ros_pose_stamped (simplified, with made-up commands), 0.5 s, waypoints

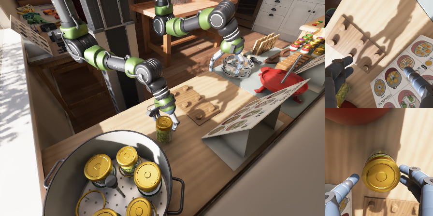R 481 -89 131, 0 0 -100, -99 -17 0, 78, tips 0 -48 146, 12 47 147, -12 47 147. L 479 275 242, 0 0 -100, 83 56 0, 100, tips 0 59 145, 12 -58 147, -12 -58 147. Base. Camera 787 -332 641, -54 41 -73, 62 79 -2
right_pose: {position: {x: 0.4807, y: -0.0887, z: 0.1314}, orientation: {x: -0.765, y: 0.644, z: -0.001, w: 0.001}}
right_gripper: {position: 0.0779}
right_thumb: {thumb_x: 0.0000, thumb_y: -0.0480, thumb_z: 0.1458}
right_index: {index_x: 0.0115, index_y: 0.0472, index_z: 0.1466}
right_middle: {middle_x: -0.0115, middle_y: 0.0467, middle_z: 0.1467}
left_pose: {position: {x: 0.4787, y: 0.2750, z: 0.2424}, orientation: {x: 0.470, y: 0.883, z: 0.001, w: 0.001}}
left_gripper: {position: 0.0997}
left_thumb: {thumb_x: 0.0000, thumb_y: 0.0587, thumb_z: 0.1451}
left_index: {index_x: 0.0115, index_y: -0.0580, index_z: 0.1467}
left_middle: {middle_x: -0.0115, middle_y: -0.0581, middle_z: 0.1468}
base: {forward: 0.0000, left: 0.0000, turn_left: 0.000}

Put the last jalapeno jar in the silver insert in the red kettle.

right_pose: {position: {x: 0.4811, y: -0.0890, z: 0.1318}, orientation: {x: -0.766, y: 0.643, z: -0.001, w: 0.000}}
right_gripper: {position: 0.0651}
right_thumb: {thumb_x: 0.0000, thumb_y: -0.0370, thumb_z: 0.1458}
right_index: {index_x: 0.0115, index_y: 0.0460, index_z: 0.1466}
right_middle: {middle_x: -0.0115, middle_y: 0.0350, middle_z: 0.1467}
left_pose: {position: {x: 0.4787, y: 0.2751, z: 0.2423}, orientation: {x: 0.470, y: 0.883, z: 0.001, w: 0.001}}
left_gripper: {position: 0.1001}
left_thumb: {thumb_x: 0.0000, thumb_y: 0.0590, thumb_z: 0.1451}
left_index: {index_x: 0.0115, index_y: -0.0586, index_z: 0.1467}
left_middle: {middle_x: -0.0115, middle_y: -0.0585, middle_z: 0.1467}
base: {forward: 0.0001, left: 0.0000, turn_left: 0.000}
